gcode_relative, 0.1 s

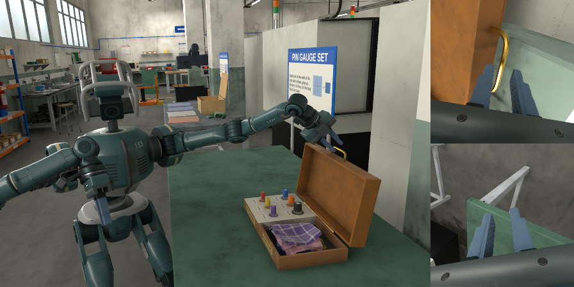R 453 -181 204, 43 1 -90, -90 0 -43, 22. L 628 575 308, 29 64 -72, 31 64 70, 23. Base. Camera 1327 -395 634, -80 54 -26, 57 82 -5

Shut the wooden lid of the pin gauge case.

T2 G91 G1 X1.3 Y2.0 Z-1.3
